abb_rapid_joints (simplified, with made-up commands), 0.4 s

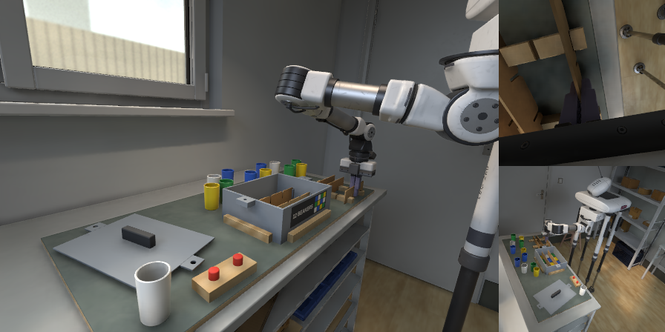R joints -1 100 106 128 92 71 -19, 426 -325 33, 0 0 -100, -96 29 0, 2. Torso joints 660. Base. Camera 423 621 315, 40 -89 -22, -91 -42 4
MoveAbsJ [-1.0,100.3,106.2,128.0,91.6,70.7,-19.1], v10, fine, tool0;
g_MoveTo 2.1;
Set_torso [659.7];
Set_base [0.0,0.0,0.0];

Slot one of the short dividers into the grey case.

MoveAbsJ [-1.6,101.5,104.3,128.3,89.7,71.5,-18.6], v30, fine, tool0;
g_MoveTo 0.1;
